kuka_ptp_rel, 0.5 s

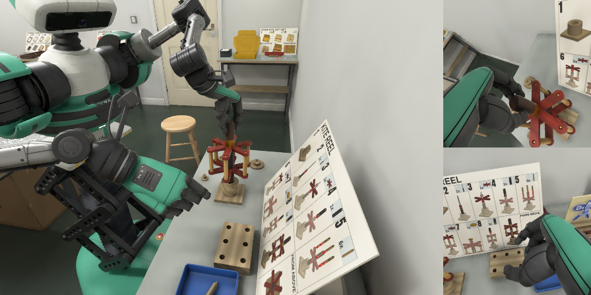R joints 102 80 -95 124 -112 39 -96, 526 -193 228, 16 63 -76, 97 -26 -1, 24, tips 15 20 124, 15 74 126, 6 43 74, -10 40 66, -22 39 60. L joints 128 12 -113 90 94 -103 135, 507 53 248, -1 1 -100, -40 -92 0, 18, tips 15 -31 124, 24 -66 125, 6 -64 124, -10 -40 61, -21 -40 55. Torso joints 220. Base. Camera 722 -513 549, -33 79 -52, 93 37 -3

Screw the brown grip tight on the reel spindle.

R: PTP_REL {A1 0.04, A2 0.06, A3 0.03, A4 -0.01, A5 0.13, A6 0.00, A7 -0.11}
R: GRIP(24.4)
L: PTP_REL {A1 1.90, A2 21.56, A3 0.86, A4 21.34, A5 -16.90, A6 30.16, A7 -47.88}
L: GRIP(2.8)
L: SET_thumb({thumb_x 0.3, thumb_y -1.6, thumb_z -1.2})
L: SET_index({index_x -0.2, index_y 2.4, index_z -1.0})
L: SET_middle({middle_x 0.6, middle_y 1.6, middle_z 0.3})
L: SET_ring({ring_x 0.2, ring_y -1.6, ring_z -4.0})
L: SET_little({little_x -0.4, little_y -1.4, little_z -2.8})
